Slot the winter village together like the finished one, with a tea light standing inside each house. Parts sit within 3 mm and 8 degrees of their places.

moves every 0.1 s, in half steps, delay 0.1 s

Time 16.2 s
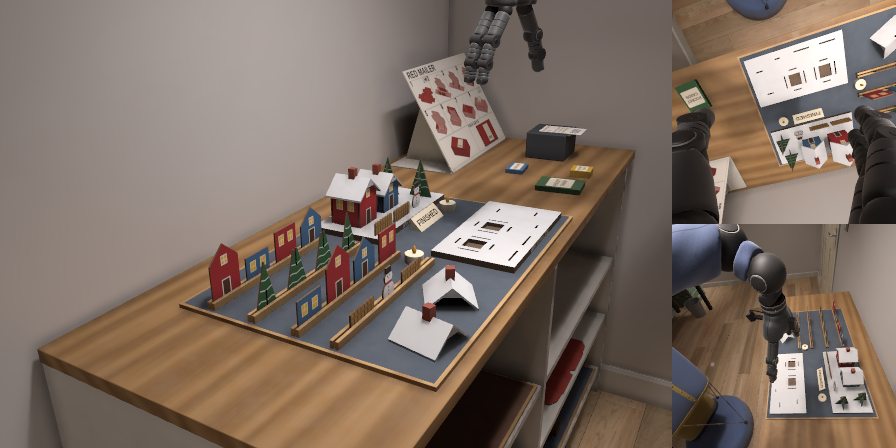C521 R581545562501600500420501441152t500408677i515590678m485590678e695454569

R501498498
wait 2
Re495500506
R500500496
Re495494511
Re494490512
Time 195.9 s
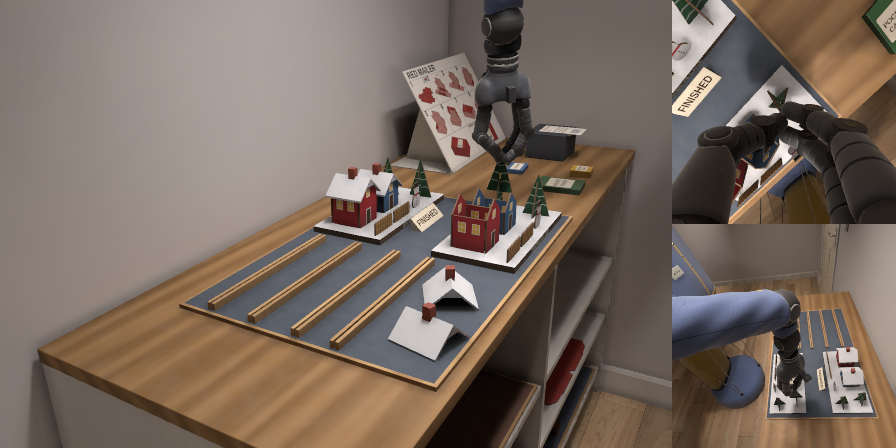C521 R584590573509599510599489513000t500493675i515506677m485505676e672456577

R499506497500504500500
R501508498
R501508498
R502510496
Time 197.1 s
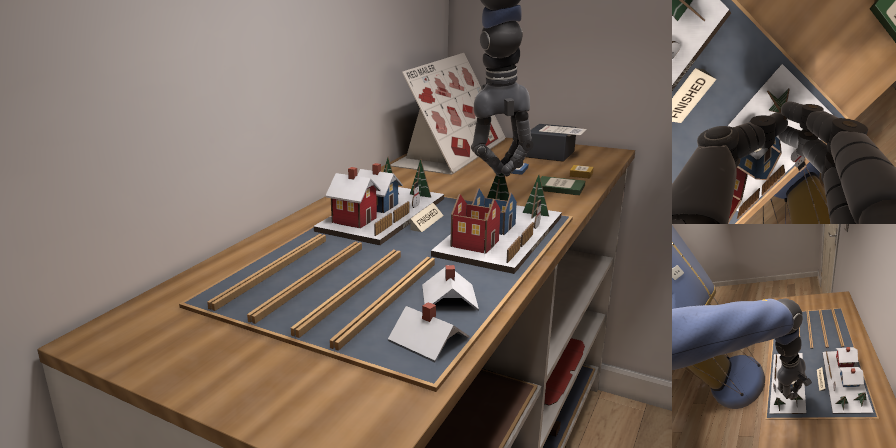C521 R584596573509599510599489511000t500493675i515506677m485505676e670459578

R501510498e500522504
R501506498e504518505
hold
hold
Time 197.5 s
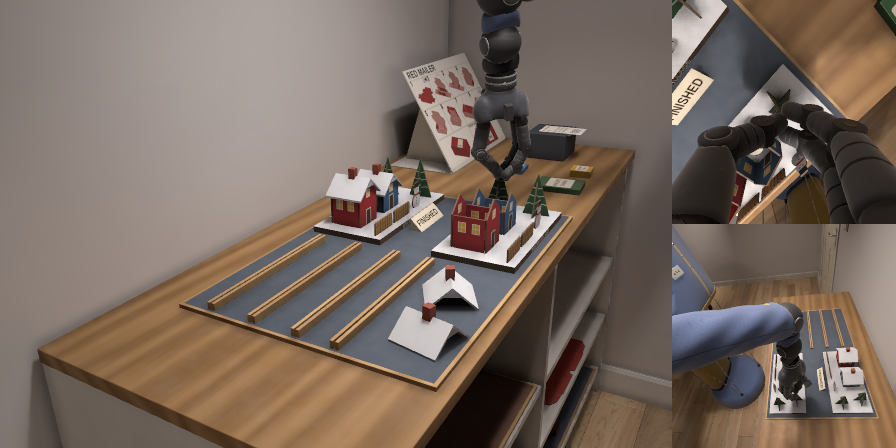C521 R584599573510599510599489511000t500493675i515506677m485505676e670462578

hold
R502496496500488500500t500504498i500494497m500497499e512518504
R504496497500476500500t500501500i500499500m500499500e520530506
R505498498500472500500t500499500i500501500m500502500
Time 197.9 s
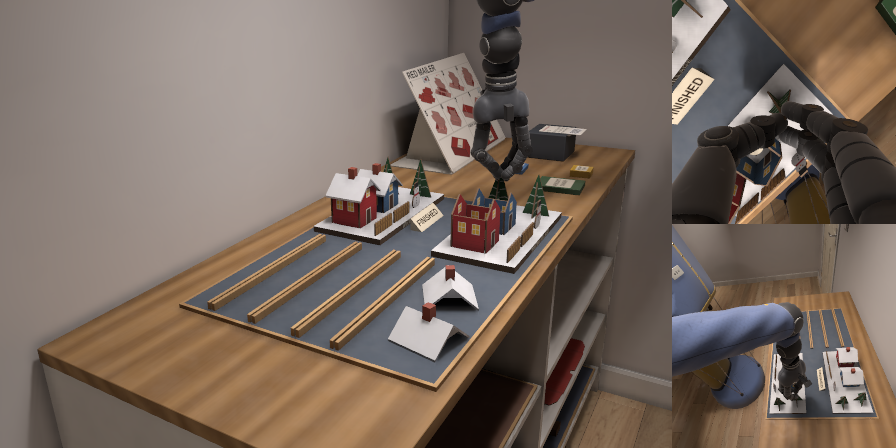C521 R584599573509599510598490514000t500493675i515506677m485505676e671463579

R504498497502478501500t500497500i500502500m500503500
R502496496502488501500t500496500i500503500m500504500
R501496498500498500500t500492500i500508499m500507500
R499498502497512501500t500492501i500508500m500507502
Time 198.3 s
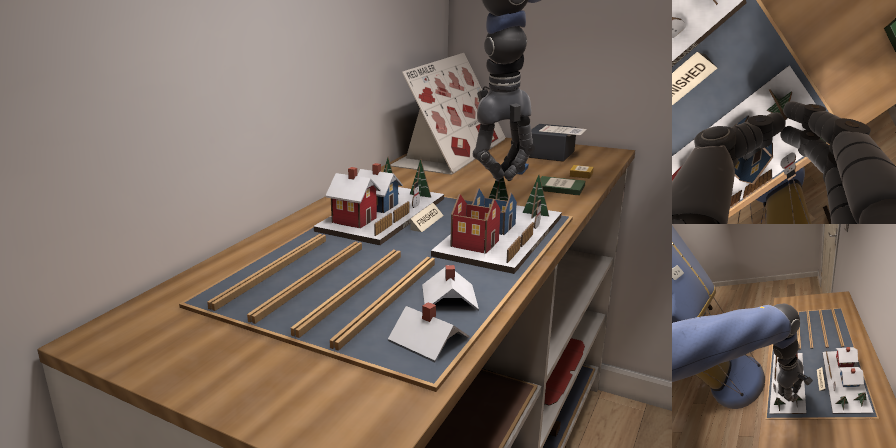C521 R585599573507599512595490529000t500489675i515509678m485508676e674465579

R500498504495526504500t500495501m500507502
R502498505494534508500
R503498508494534508500t500499500
R501496507492534507500t500499500
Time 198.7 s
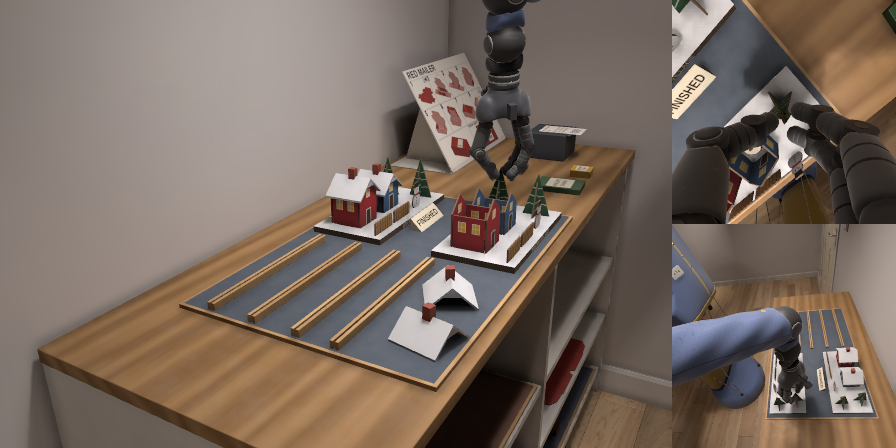C521 R585599574506600508599493514011t500482676i515517678m485515678e677467579

R499496506493534505500m500501500
R499498506495534506500
R500500504495532506500
R503512504495520504500
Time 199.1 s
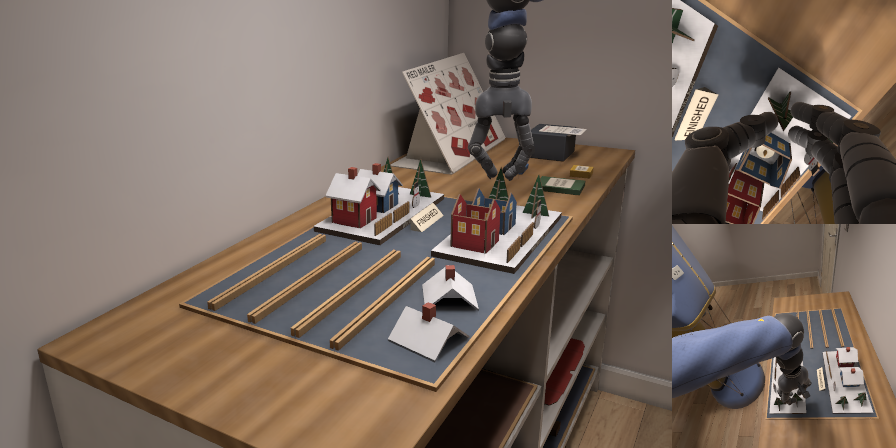C521 R585599576503600502599498490013t500482676i515517678m485516678e682470580

R502524501e499512502
R501526498
R500520496
R500514496
